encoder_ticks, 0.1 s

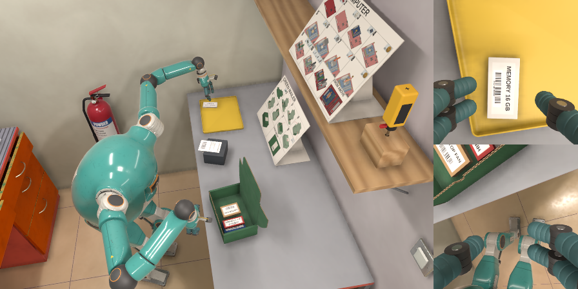R joints 95 86 -39 122 -63 88 -26, 417 -188 168, 0 35 -94, 0 -94 -35, 39, tips 0 -29 145, 12 28 146, -12 28 147. L joints 134 142 -106 84 -81 83 -115, 271 721 92, 22 3 -97, 11 -99 0, 53, tips 0 36 146, 12 -34 147, -12 -35 146. Torso joints 359. Base. Camera 708 -869 1404, -17 66 -73, 98 20 -5
3128,3032,1608,3433,1327,3049,1748,39,0,-29,145,12,28,146,-12,28,147,3572,3665,845,3001,1131,2991,738,53,0,36,146,12,-34,147,-12,-35,146,359,0,0,2048

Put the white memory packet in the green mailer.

3128,3032,1609,3433,1328,3050,1748,40,0,-29,146,12,28,147,-12,28,147,3552,3610,792,2968,1129,3003,755,56,0,38,146,12,-36,147,-12,-36,146,359,0,0,2048
